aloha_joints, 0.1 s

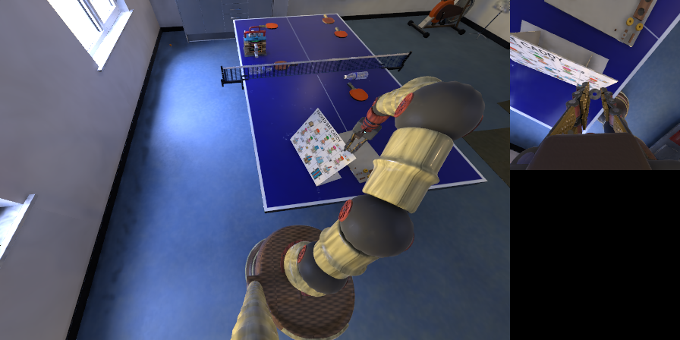R joints 33 21 28 80 0 51 15, 558 -346 314, 0 -1 -100, -74 -67 0, 21. Torso joints 324. Base. Head -3 60. Camera 44 183 1038, 49 -2 -87, -5 -100 0
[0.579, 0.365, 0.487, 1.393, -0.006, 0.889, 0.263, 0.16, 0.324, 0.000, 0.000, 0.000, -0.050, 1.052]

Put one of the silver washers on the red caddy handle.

[0.504, 0.321, 0.503, 1.441, 0.004, 0.873, 0.253, 0.13, 0.324, 0.000, 0.000, 0.000, -0.050, 1.052]
